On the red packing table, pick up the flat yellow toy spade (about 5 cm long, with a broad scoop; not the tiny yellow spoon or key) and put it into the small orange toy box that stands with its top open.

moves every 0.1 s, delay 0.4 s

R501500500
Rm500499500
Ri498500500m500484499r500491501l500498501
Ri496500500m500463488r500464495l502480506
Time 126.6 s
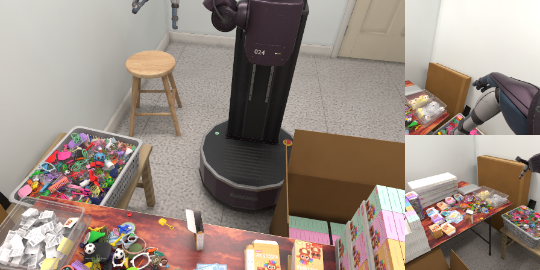C543 R471574435468577445409458495080t513490603i518589604m503590605r489590602l476588586e481538521

Ri496500500m501453468r502447473l505455497
Ri497500500m502465463r502458456l506449473
Rm501485474r502481463l503469461
Rl501490471
Rm500499495l501500489
Rm500500496r500500496l501500495
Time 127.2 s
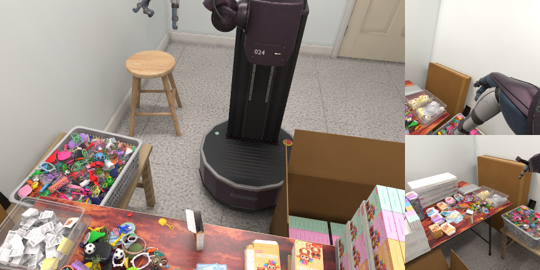C543 R471574435468577445409458495064t513490603i514589604m504544584r490542586l480553589e481538521

Rr500501497l500501497
R497501499500499500500r500500498
R492504499501498499500l500500499
R486508499501496497500e478515506
R481513499501494496500e469523508
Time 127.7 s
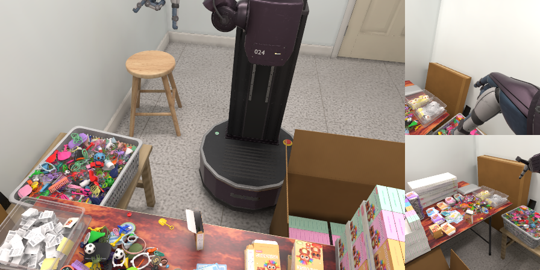C543 R471574435468577445409458495061t513489603i513589604m505536563r491533557l482532552e481538521

R476518499501492495500e463531510
R473523498501491495500e461537510
R473528496501490495500e459546509
R475535495500488495500e459554508
R479541493500487495500e461561506
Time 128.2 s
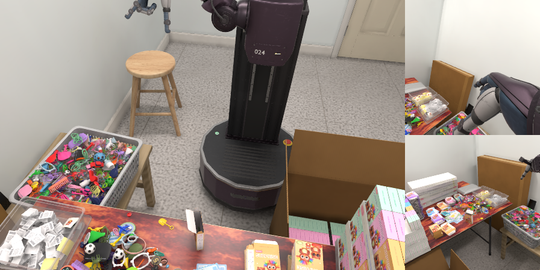C543 R465578434475579444408462488061t513489603i513589604m505537563r492533556l482533550e474543523

R484545491499486496500e464568504
R490548489499486497500e470572500
R497548487498486497500e478571498
R505548485498485498500e484572495
R511544485497486498500
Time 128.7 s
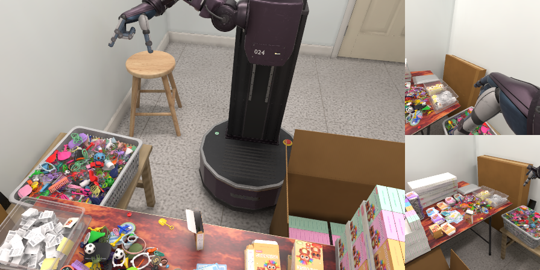C543 R453594432493581442409471470061t513489603i513589604m505537563r492533556l482533550e455566528

R515540485497487499500e496566492
R517533485496489499500e501557491
R518526486496491500500e504547490
R517520489497492500500e505536492
R513514492497494500500e505526495
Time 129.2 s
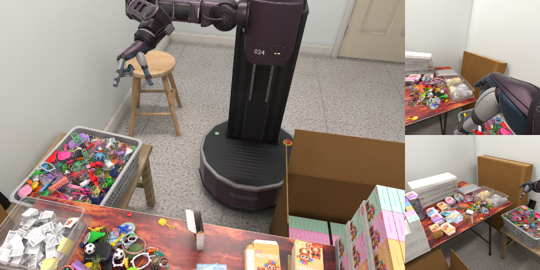C543 R454617426511579440418473450061t513489603i513589604m505537563r492533556l482533550e444600526

R508509495
R504503498499499500500
hold
R501499500
hold
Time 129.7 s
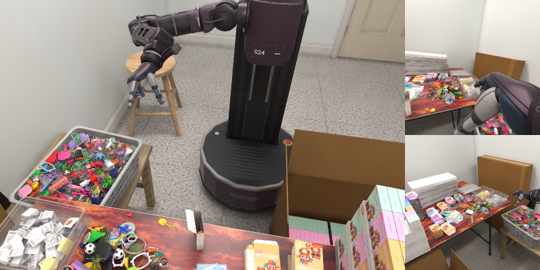C543 R462628420520576438425470440061t513489603i513589604m505537563r492533556l482533550e446621522

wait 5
R503503490501500500500t500508501i500492501
R506507480502499500500t500512497i500489497
R508511470504498500500t500512494i500486490
R509514466505497500500t500512488i500488487
R510516463505496501500t500511489i500490490
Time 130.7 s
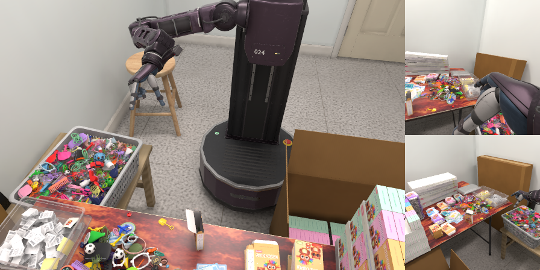C543 R462629420520576438426470440060t513490603i513588604m505537563r492533556l482533550e446623522

R510518462505496501500t501511493i501490496
R510519462506495500500t501510497i501491499
R510521462507495500500t501506499i501495500
R509522463507495500500i500497500
R508523464507496501500
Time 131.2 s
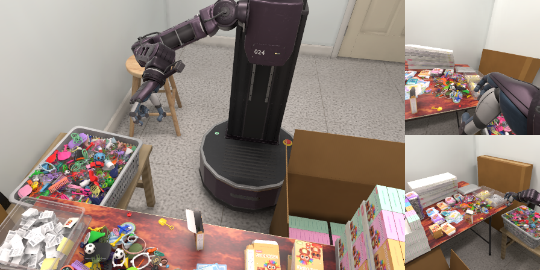C543 R466635405522580444429474435029t513510592i513567592m505537563r492533556l482533550e450633505

R508524465507496501500
R508525466507495501500t499499500i500499500
R507528467507495500500t500503499i501494498m500500499r500501499l500500499
R506529468507496500500t500502500i500501500m501500500r500501500l501500500
R505530470507496500500i500502500
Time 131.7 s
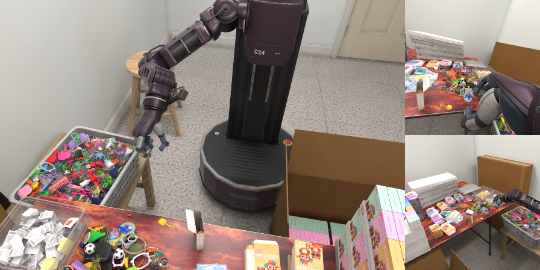C543 R470646386526586457434483426017t514518591i514559592m505537563r492533556l482533550e459637487

R504531473506496500500
R502529478505497500500
R501528483504498500500
R501524487503499501500
R500521491502499501500
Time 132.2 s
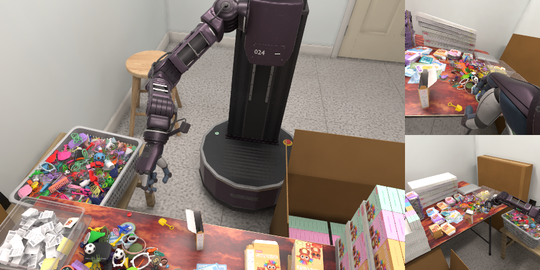C543 R473660371529591470441493419015t514520591i514559591m506537562r492534556l483533550e469636471

R500518493502499500500
R499515495
R500509498
hold
hold
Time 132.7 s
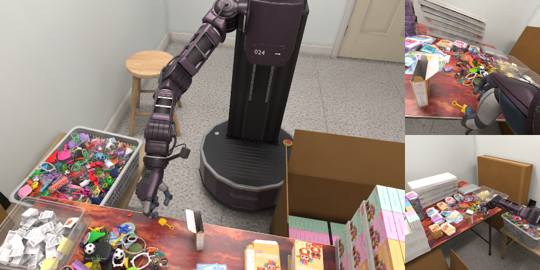C543 R474673363530593477444498417016t514520591i514560591m506537562r492534556l483533550e479634461

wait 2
R501499500
R501501500
R501509499500499501500
R501517499500498501500
R501519499
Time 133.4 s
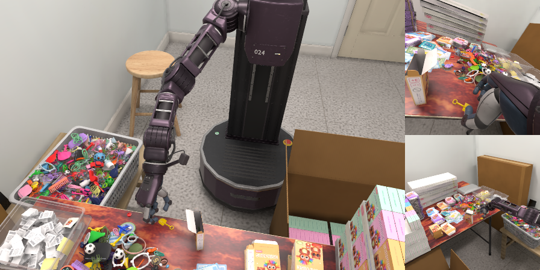C543 R474676362530593478444498417016t514520591i514560591m506537562r492534556l483533550e481634459

R501515500
R501511501
R501508501
R501505500
hold
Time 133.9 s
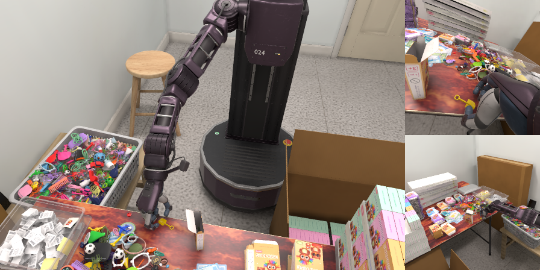C543 R474682362530593479446498416016t514520591i514560591m506537562r492534556l483533550e484634457

hold
Rt500504501i500495501
hold
Ri500495500
R501504501i501495500
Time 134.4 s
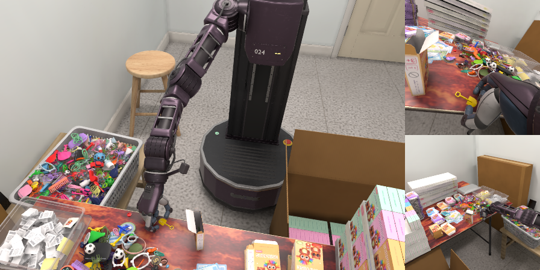C543 R474684362530593478446498416016t514520590i514560591m506537562r492534556l483533550e486634456

Ri501495500
Rt499499501i500495500
Rt499497501i500495500
Ri500495500
Ri501495500
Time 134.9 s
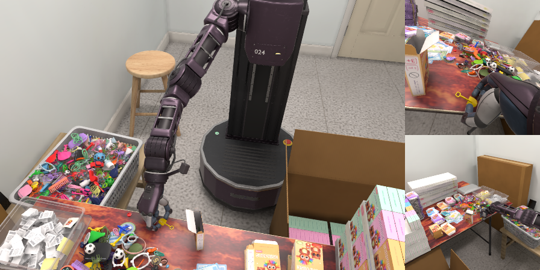C543 R474684362530593478446498416009t515523590i515553592m506537562r492534556l483533550e486634456

Rt499501501i500500499
Rt499504499i500498498m499500498r500500498l500500498
Rm500500497
R501501501t500504500i501496499r500500497l500500498
R500496501m500500497l500500498
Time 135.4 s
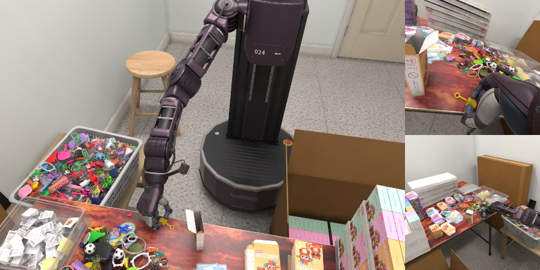C543 R474684361530593478446498416007t515522590i516547592m506537562r492534556l483533550e486634456

R500492500m500500497r500500498
R501488500t499501499i500496498r500500498l500500498
R502485500t499500499i500497499m500500498r500500498l500501498
R501482501t500502499i501496499r500501498e496500503
R500485501i501496499r500501499l500501500e497500502
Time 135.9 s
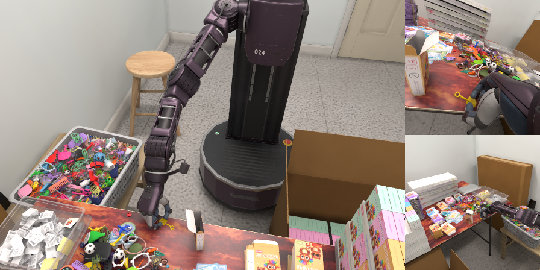C543 R474684362530593479446498416005t515524591i516548592m506537559r492534553l482533547e485635457

R501491501
hold
hold
hold
hold
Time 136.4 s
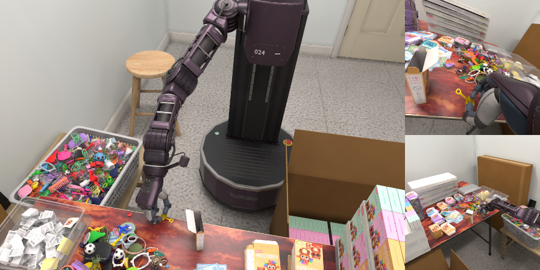C543 R474677362530593478446498416004t515525591i516547593m506537556r492535550l482534545e483634458

hold
R501499501
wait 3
R501493501501499504500
R502486501502497509500
R503480500502495514500
R503479500502494517500
R504479499503494518500
R505479499503494519500e496485496
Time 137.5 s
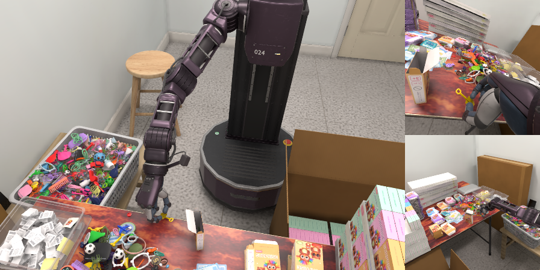C543 R474676362527594480447497415004t515525591i516547593m506537556r492535550l482534546e483634458

R506480498503494519500e496481495
R505482499504494519500e497479495
R505483499504493519500e499481494
R506483499504493519500e500481495
R506484499503493519500e501484495
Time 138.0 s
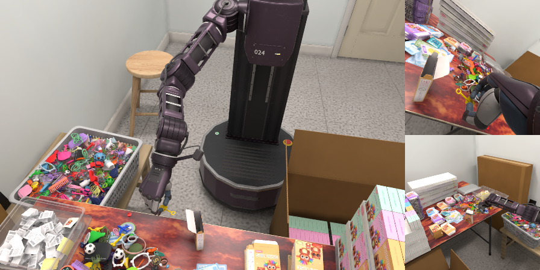C543 R475666361501599485458487410004t515525591i516547593m506537556r492535550l482534546e481630457

R507484499503494519500e503483494
R508485498503494520500e505482493
R508485498504494520500e507480492
R508486498504493519500e507481493
R509486498503493519500e508482492
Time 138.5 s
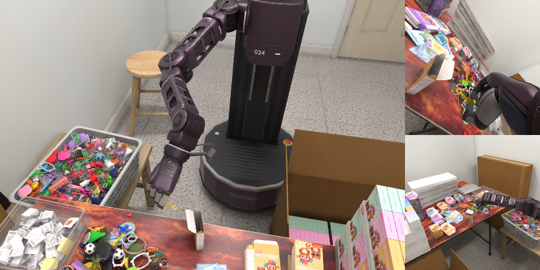C543 R476658361470595489474481405004t515525591i516547593m506537556r492535550l482534546e480620454

R510487497503494519500e510483494
R510488497503494519500e513482491
R511489496504494519500e516482491
R512490496504493519500e517482491
R513491495503493520500e518490492
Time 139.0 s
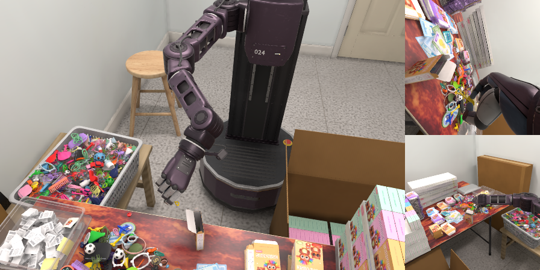C543 R478651359442581489491480402004t515525591i516547593m506537556r492535550l482534546e483611451

R514492495503494520500
R516496495503494519500
R517496493503494519500
R517499493503493519500
R518503493504493520500e526503492
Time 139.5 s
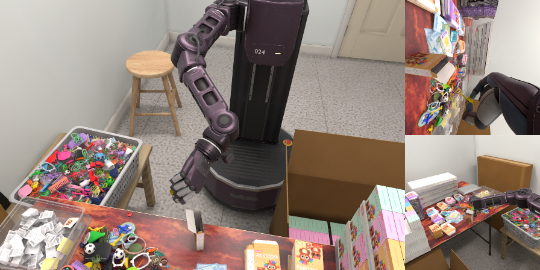C543 R483646357420558485508486401004t515525591i516547593m506537556r492535550l482534546e491603447

R517507493504494519500
R517508493503494518500
R515510494502495515500
R513510495502496513500
R510513497501497509500
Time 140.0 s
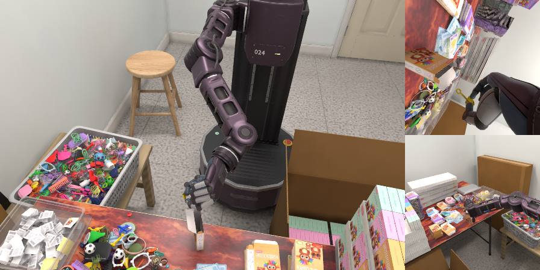C543 R490645353407530478521496402004t515525591i516547593m506537556r492535550l482534546e501605443

R508514498501498505500
R505510499500499502500
hold
hold
hold
